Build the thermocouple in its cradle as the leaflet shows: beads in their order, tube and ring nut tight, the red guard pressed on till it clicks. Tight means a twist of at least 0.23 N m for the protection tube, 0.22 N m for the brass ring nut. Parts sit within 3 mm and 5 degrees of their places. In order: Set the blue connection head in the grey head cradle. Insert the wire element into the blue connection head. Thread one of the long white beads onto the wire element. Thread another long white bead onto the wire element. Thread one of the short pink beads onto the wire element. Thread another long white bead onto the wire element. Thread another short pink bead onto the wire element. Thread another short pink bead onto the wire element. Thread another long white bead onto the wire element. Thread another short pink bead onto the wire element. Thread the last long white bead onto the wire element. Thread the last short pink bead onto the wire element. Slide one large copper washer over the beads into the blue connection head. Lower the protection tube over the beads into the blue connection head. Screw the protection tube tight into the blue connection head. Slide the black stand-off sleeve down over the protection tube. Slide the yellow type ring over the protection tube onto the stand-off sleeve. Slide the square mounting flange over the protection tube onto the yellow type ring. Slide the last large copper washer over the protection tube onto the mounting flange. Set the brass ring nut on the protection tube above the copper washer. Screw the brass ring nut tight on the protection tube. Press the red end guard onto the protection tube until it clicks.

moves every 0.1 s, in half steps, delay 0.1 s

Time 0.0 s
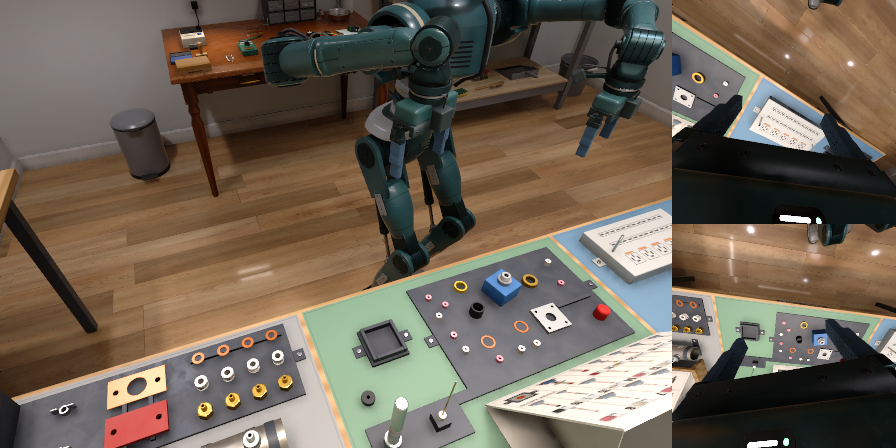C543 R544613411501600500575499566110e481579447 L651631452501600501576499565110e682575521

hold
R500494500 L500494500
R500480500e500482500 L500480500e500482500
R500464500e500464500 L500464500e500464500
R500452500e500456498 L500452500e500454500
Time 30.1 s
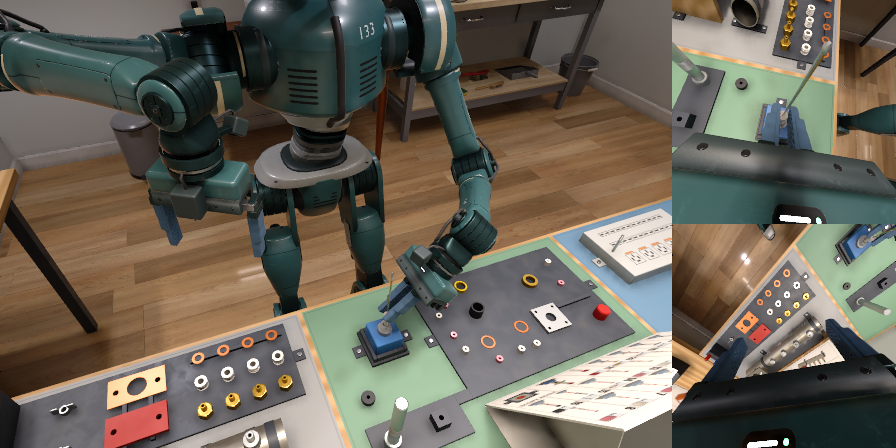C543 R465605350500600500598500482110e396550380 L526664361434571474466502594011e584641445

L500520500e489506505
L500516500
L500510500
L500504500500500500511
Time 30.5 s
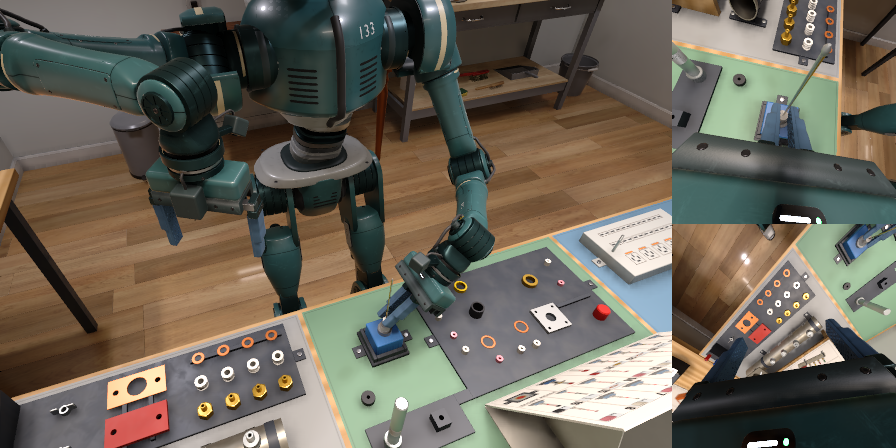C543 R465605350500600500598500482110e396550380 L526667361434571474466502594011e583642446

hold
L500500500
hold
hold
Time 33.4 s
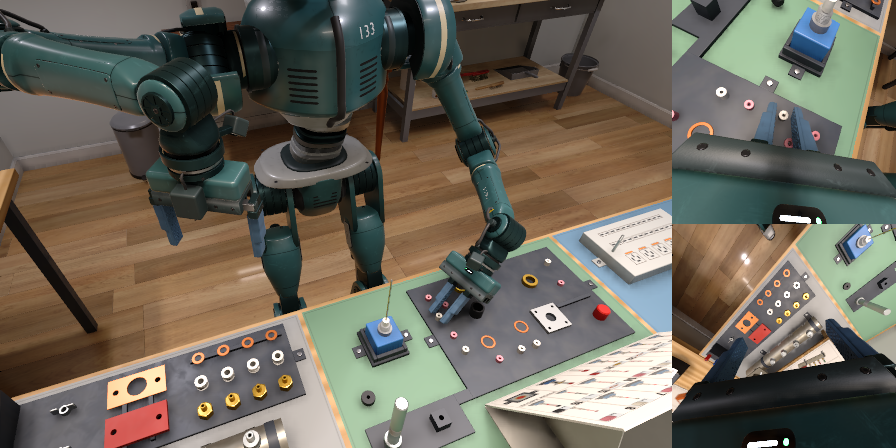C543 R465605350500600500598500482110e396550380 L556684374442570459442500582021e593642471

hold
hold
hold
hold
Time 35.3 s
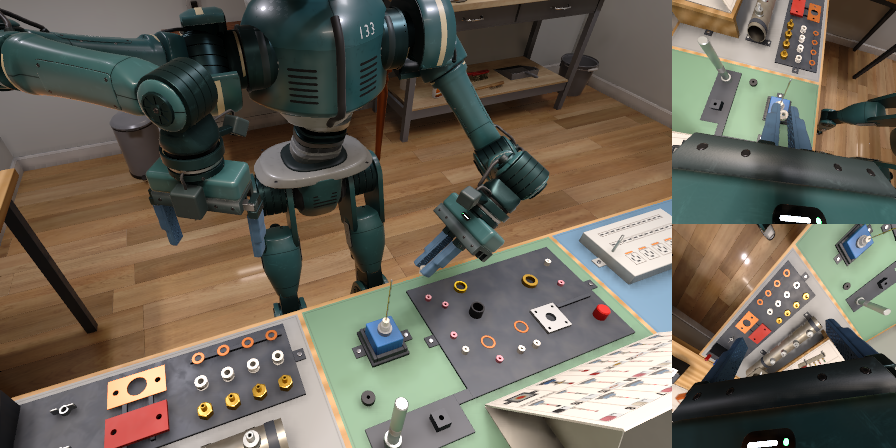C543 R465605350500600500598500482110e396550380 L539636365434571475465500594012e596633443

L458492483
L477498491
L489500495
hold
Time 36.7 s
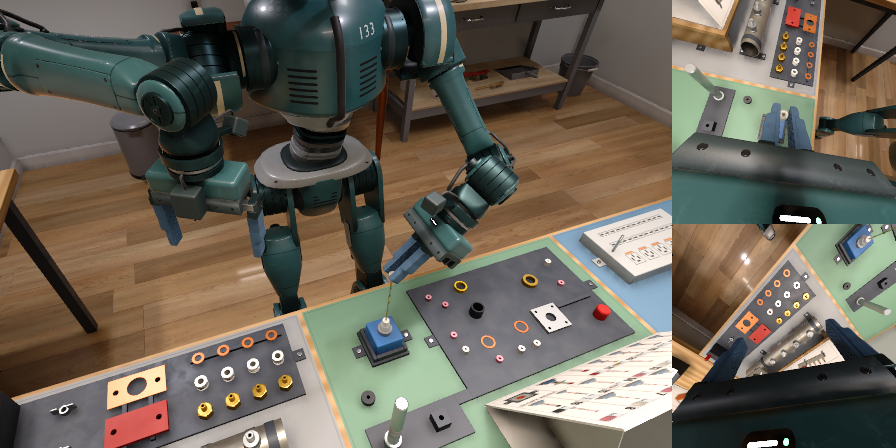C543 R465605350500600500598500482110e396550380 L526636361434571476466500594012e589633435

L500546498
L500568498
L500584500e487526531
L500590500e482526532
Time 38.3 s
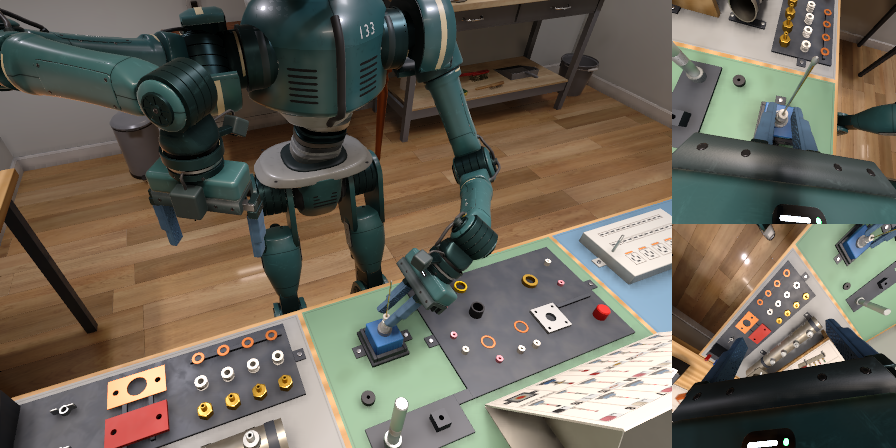C543 R465605350500600500598500482110e396550380 L526665361433571476466500594022e585640445

L519496506
L539492512500498500508
L555500508500488500500
L563512499500478500500
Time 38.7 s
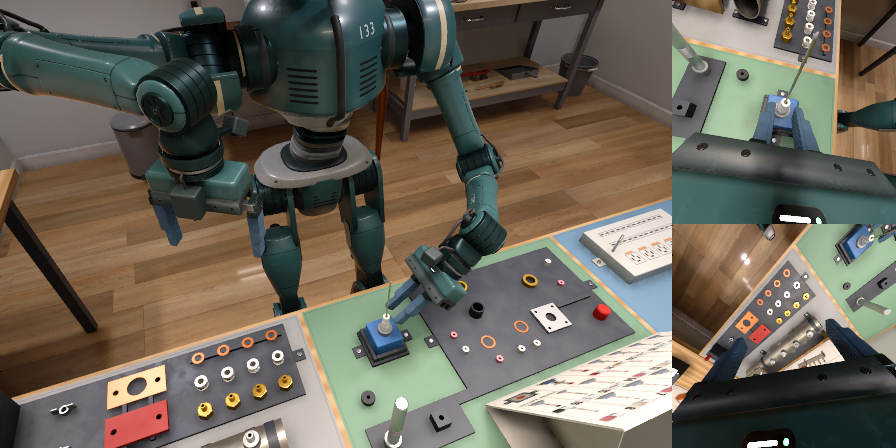C543 R465605350500600500598500482110e396550380 L531664362434571475464500593028e588640447

L570522490500470500500e512508538
L572526486500464500500
L572528484500462500500
L572526484500464500500
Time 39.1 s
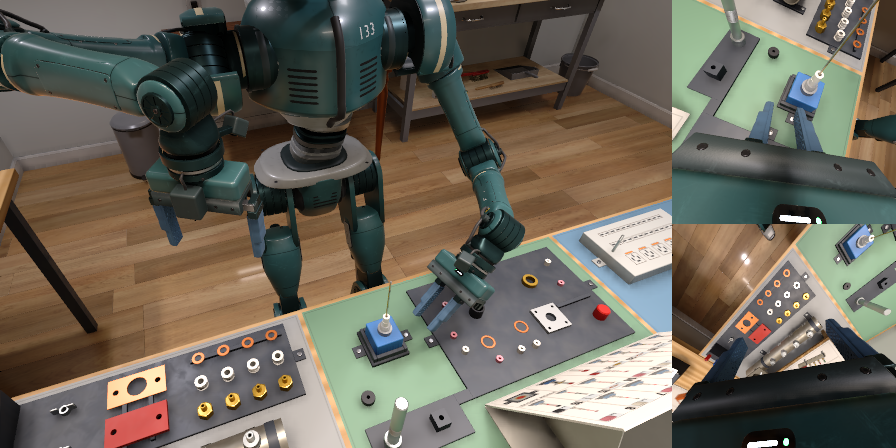C543 R465606350500600500598500482110e396550380 L546669360442571460443500582030e591641454

L574528486500464500500
L572528486500464500500
L562522487500468500500
L545516491500476498500
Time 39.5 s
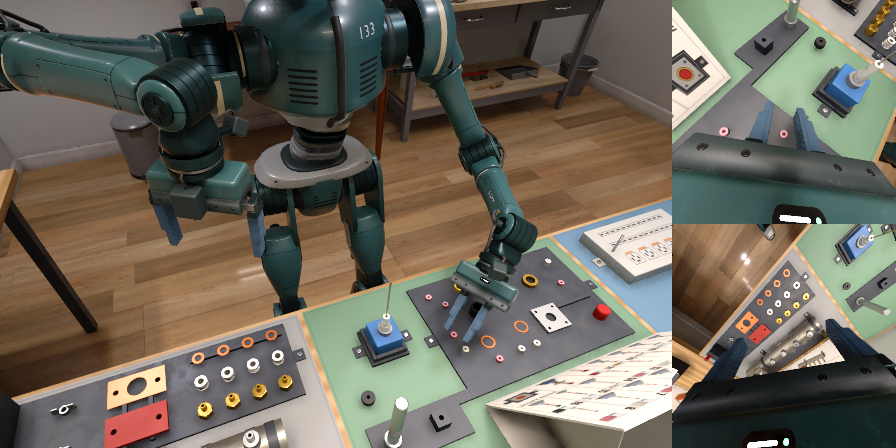C543 R465605350500600500598500482110e396550380 L562675357454571446424499565030e592641461

L529512495498484498500
L516508498500492500500
L508502499500496500500
L504500498
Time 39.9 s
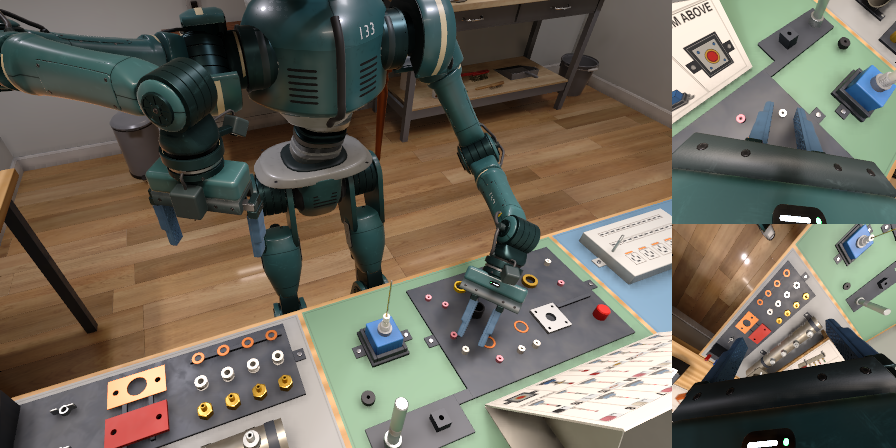C543 R465605350500600500598500482110e396550380 L568677356460571442417500556030e592642463

hold
hold
hold
hold
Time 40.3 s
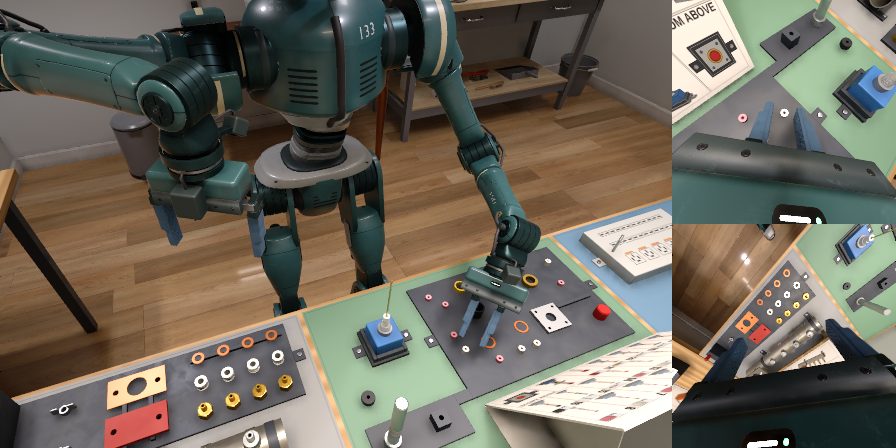C543 R465605350500600500598500482110e396550380 L568678356461571441417500556030e592642463

L492510495500500500492
L487522490
L487528490
L493526493e483508494
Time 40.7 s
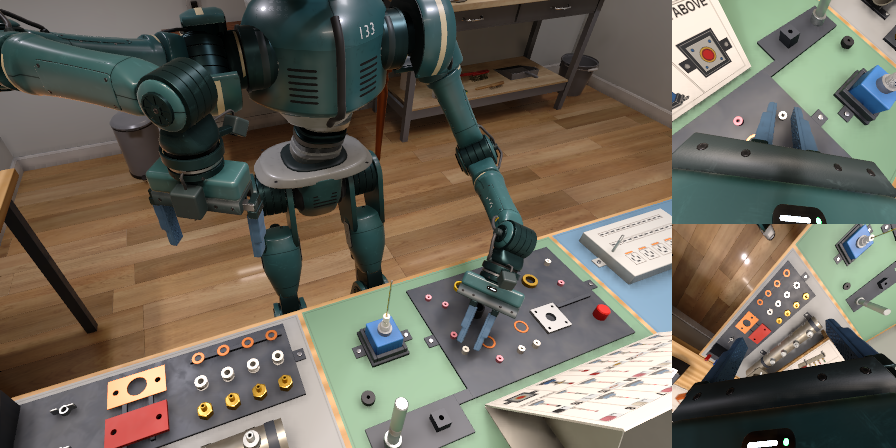C543 R465605350500600500598500482110e396550380 L566680354460571441417500556022e591643462

L496518498
L498510500
L500506500
L500504500
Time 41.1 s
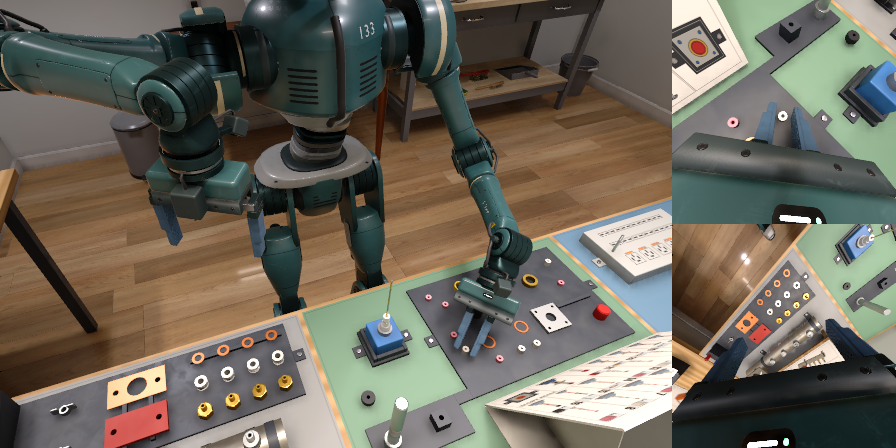C543 R465605350500600500598500482110e396550380 L565684354460571441417500556022e589644461

hold
hold
L500500500500500500486
hold
hold
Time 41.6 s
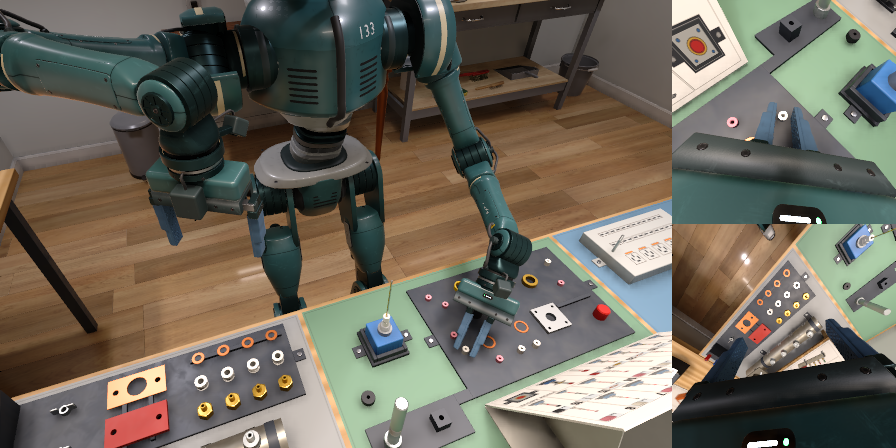C543 R465606350500600500598500482110e396550380 L565684354460571441417500556017e589644461

hold
hold
L500500500500500500496
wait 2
L500482500
L498460502
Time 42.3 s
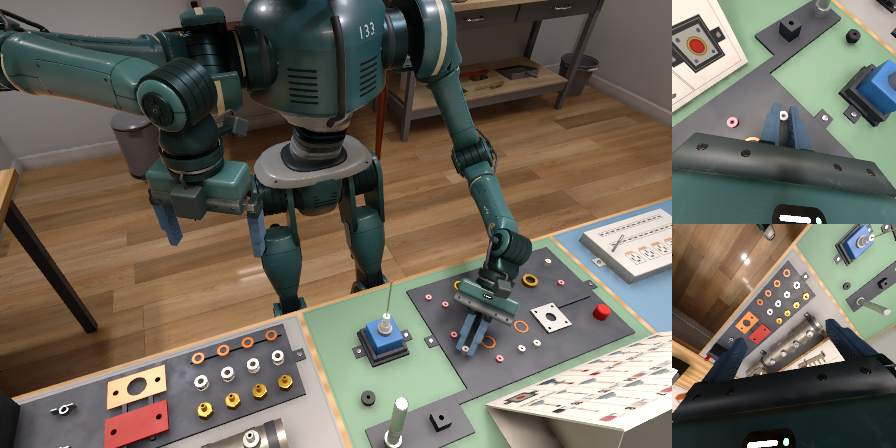C543 R465605350500600500598500482110e396550380 L565684354460571442417500556012e589644461

L491440505500504500500
L483428508500510500500
L471426511500520500500
L462428516500530500500
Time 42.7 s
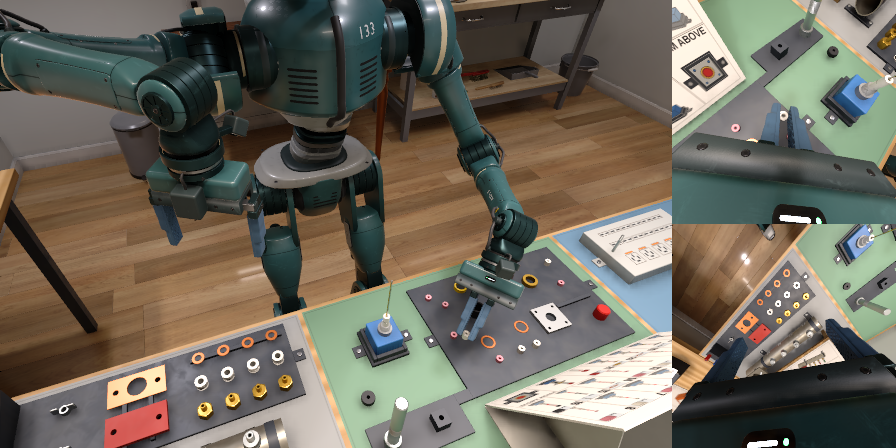C543 R465605350500600500598500482110e396550380 L563670355458571443420500560012e592642461

L455426521502534502500e517484474
L453424521502536502500e513484469
L453422521500536500500e512480463
L453420523500536500500
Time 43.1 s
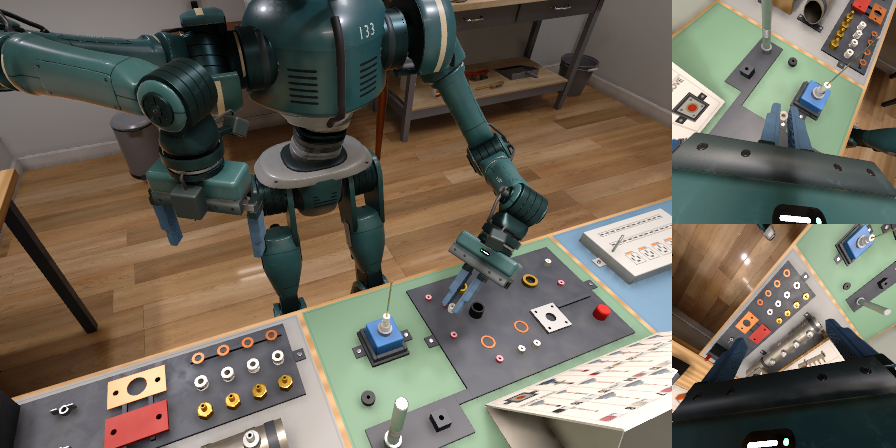C543 R465605350500600500598500482110e396550380 L553654359445571456438500578012e596638455

L453426523500534500500
L454432519500534500500
L449444510500528502500
L443458502502520502500
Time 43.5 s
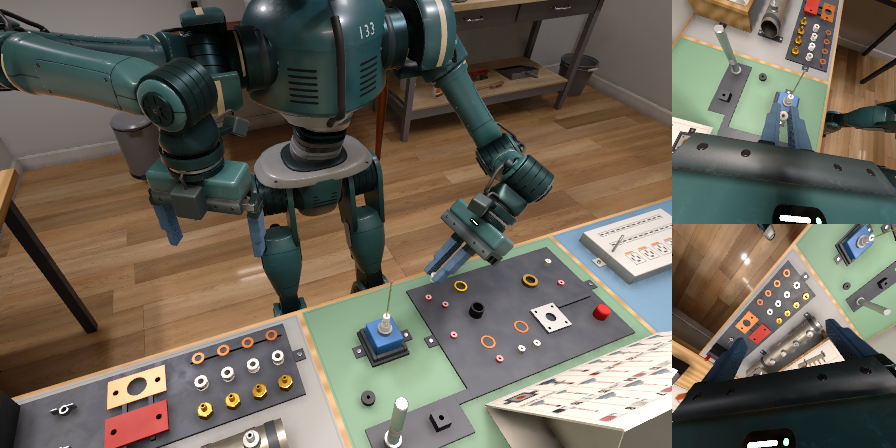C543 R465605350500600500598500482110e396550380 L544638364436571471459501591012e598633446

L444474494502510500500
L451488488500504500500
L467498490
L483502492
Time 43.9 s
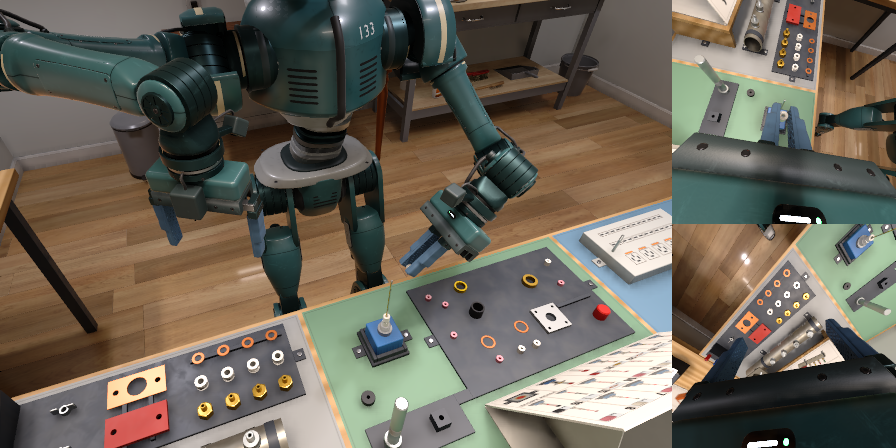C543 R464606350500600500598500482110e396550380 L532634363434571476466500594012e594631437

L492502495
L496500498
hold
hold
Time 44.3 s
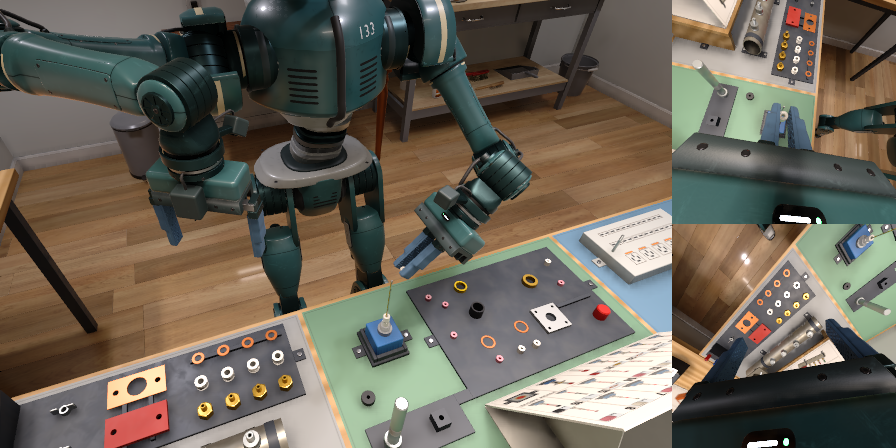C543 R465605350500600500598500482110e396550380 L531634362433571476466500594012e592631436

hold
L486504496e487506494
L475506493
L475508493
L487508494
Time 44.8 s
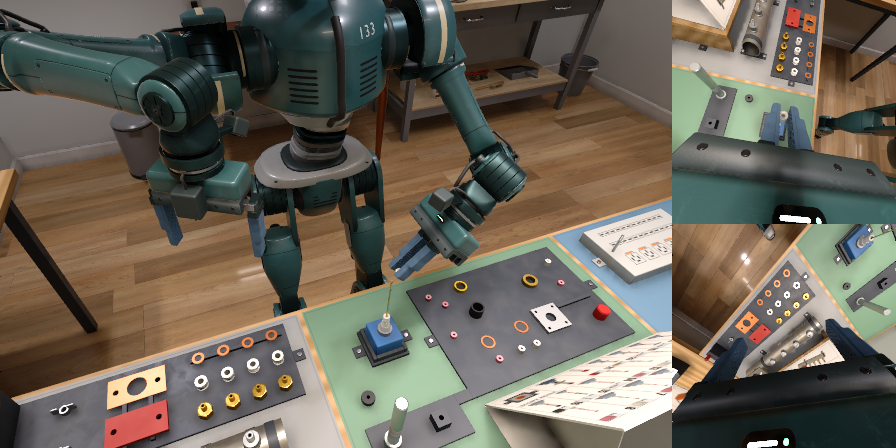C543 R465606350500600500598500482110e396550380 L528634361433571476466500594012e590632435

L494512497
L498518500
L500536500
L502556500
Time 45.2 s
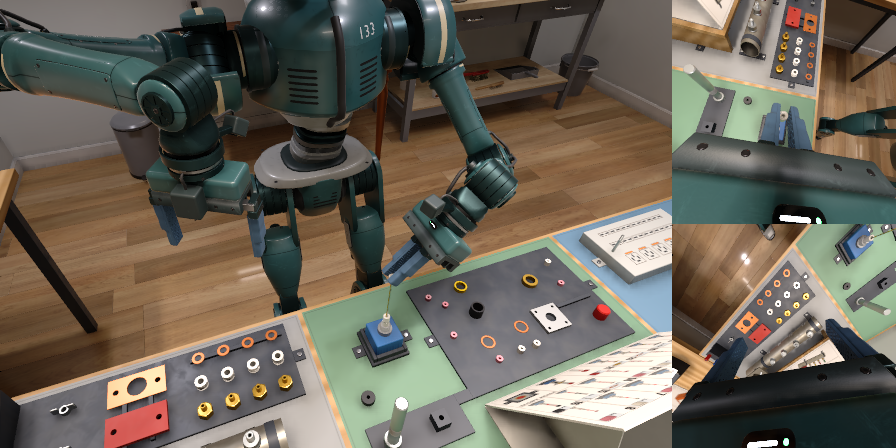C543 R465605350500600500598500482110e396550380 L526637361433571476466500594012e589633435

L502576500
L500584500
L500576500e485522526
L500560500
